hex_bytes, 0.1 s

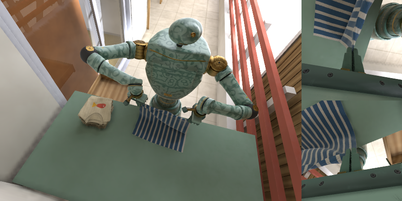R -29 843 558, 10 99 7, -88 5 47, 2. L 283 847 459, -12 99 12, 26 -9 96, 3. Base. Camera 1811, 4 82 57, 100 -5 0

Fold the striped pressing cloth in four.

7A281781F7F17927A4FFF7FD86484779A7F07EFF8F800800800
